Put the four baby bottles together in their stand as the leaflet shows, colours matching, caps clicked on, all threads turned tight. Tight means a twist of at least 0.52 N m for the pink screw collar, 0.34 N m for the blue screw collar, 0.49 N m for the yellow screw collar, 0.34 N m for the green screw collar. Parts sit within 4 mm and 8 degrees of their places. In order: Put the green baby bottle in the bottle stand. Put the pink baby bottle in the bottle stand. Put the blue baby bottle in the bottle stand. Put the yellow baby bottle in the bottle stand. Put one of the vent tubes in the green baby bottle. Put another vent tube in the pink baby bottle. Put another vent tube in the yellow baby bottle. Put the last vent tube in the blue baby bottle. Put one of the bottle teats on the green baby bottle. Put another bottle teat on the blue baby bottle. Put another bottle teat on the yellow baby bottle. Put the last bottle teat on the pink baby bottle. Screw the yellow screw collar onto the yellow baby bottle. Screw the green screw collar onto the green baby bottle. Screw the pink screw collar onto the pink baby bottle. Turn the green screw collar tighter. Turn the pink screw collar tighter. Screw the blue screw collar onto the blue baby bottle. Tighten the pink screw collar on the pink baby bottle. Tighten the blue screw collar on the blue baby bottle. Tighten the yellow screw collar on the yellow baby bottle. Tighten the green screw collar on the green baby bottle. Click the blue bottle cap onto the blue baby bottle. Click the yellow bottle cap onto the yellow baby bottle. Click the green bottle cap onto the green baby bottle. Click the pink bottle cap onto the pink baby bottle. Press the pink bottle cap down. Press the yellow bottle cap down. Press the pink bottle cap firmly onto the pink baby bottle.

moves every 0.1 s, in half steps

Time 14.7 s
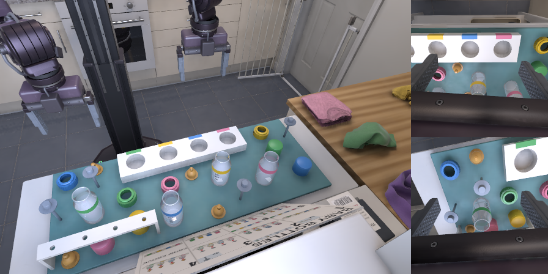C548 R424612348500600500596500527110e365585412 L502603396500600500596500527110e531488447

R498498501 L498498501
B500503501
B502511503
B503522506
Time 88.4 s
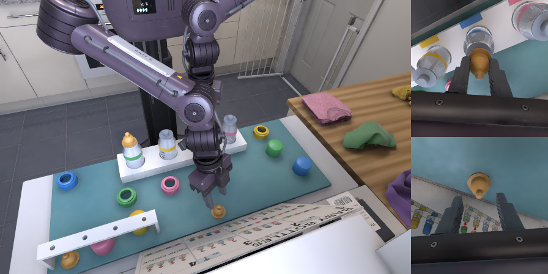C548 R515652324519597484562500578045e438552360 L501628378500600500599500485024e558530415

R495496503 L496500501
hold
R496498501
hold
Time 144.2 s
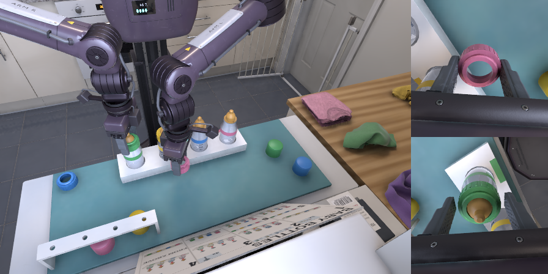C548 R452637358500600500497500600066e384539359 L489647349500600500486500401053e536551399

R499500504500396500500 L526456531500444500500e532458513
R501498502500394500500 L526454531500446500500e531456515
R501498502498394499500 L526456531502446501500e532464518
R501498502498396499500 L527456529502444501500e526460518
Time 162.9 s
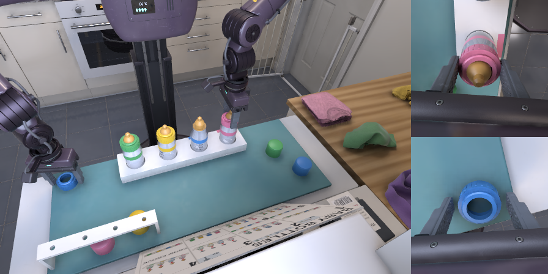C548 R404665342500600500401500489070e353554377 L525637387500600500477500597053e572529430

L503506503500604500500
L503506503500606500500
L503506503500604500500
L503506503500592500500
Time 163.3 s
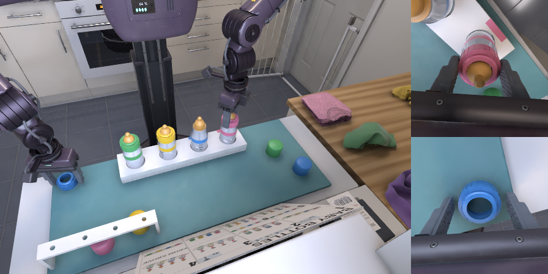C548 R404665342500600500401500489070e353554377 L525637387500600500552500585053e570526429

L503506503498576499500
L503506503498546499500
hold
hold
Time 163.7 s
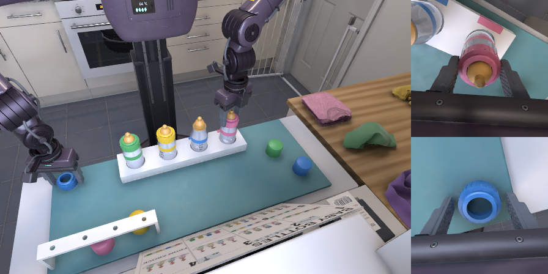C548 R404665342500600500401500489070e353554377 L525637387500600500573500568053e569525429

hold
R501498502500500500460 L501504502500500500513
R501498502500500500460
R501498502500500500460
R501498502498500499460
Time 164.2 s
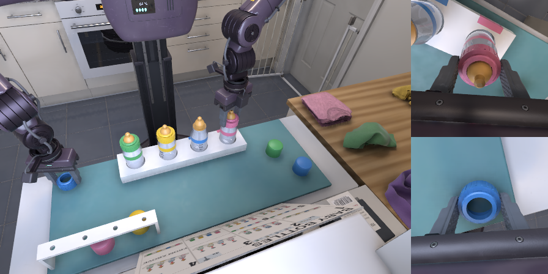C548 R404665342500600500401500489052e353554377 L525638387500600500573500568060e569525429

R501498502498500499460
R499498502500500500490
R499490502500500500490 L501492504
R501476502499500502490 L501480502
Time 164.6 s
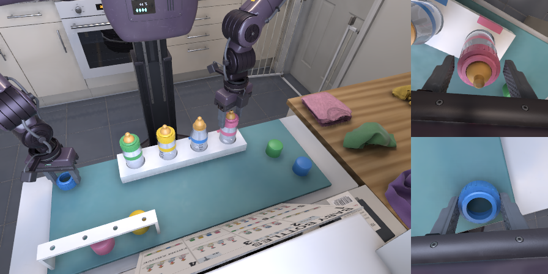C548 R404664342500600500401500489053e353554378 L525637387500600500573500568066e569525429

R509460505499494502500 L502466501
R520448510500480500500 L503456497
R535442514500462500500 L507454492500494500500
R551438519500442500500 L511460484500480500500
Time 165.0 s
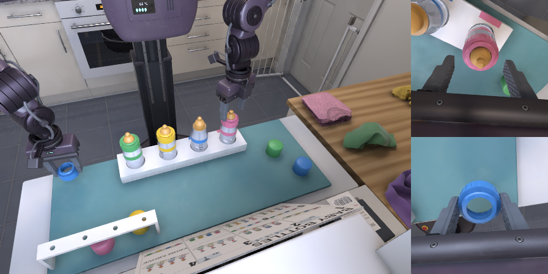C548 R409652344500600499405500468053e352551379 L526628385500600500571500571066e570520432

R560436524502430501500 L517470478500464500500
R566434525502426501500e532472470 L519482478500452500500
R566434525500426500500 L520490483500446500500
R564434525500428500500 L521494485500444500500
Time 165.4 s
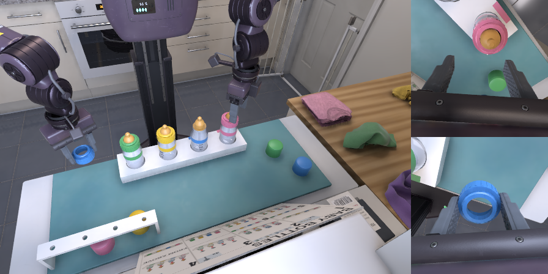C548 R423638349500600500438500422053e357546374 L530624380500600500540500592066e570520433

R563436527500428500500e545458467 L525496486500442500500e502504501
R566436525500426500500e555438470 L524498488500442500500e502506499
R566436525500426500500e560434474 L526498491498444499500
R567440528500428500500e559442478 L527498493498444499500
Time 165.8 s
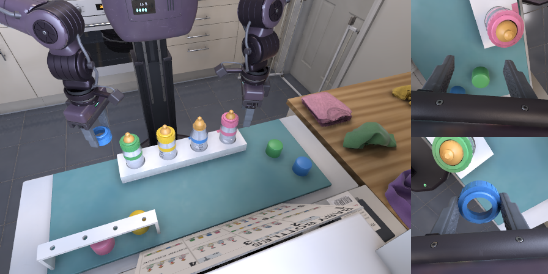C548 R438624354500600500490500401053e367534368 L536624377500600500497500600066e572522434

R571452529500430500500e568440480 L529498494500444500500
R577468529500430500500e579448479 L528498496500444500500
R581484530502430501500e584466477 L528500498500442500500
R584494533502430501500 L528498498500442500500
